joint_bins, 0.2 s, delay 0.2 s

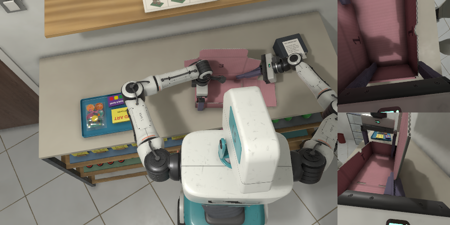R joints 61 38 -74 63 135 -63 -91, 553 -94 886, 1 88 -48, 100 0 2, 2. L joints 80 25 -92 94 79 -86 -21, 464 92 859, 2 3 -100, -100 1 -2, 127. Torso joints 376. Base. Camera -185 131 2240, 38 7 -92, 2 -100 -7

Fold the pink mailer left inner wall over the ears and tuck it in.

129 128 128 129 128 128 129 0 140 136 132 150 124 124 148 252 126 128 128 128
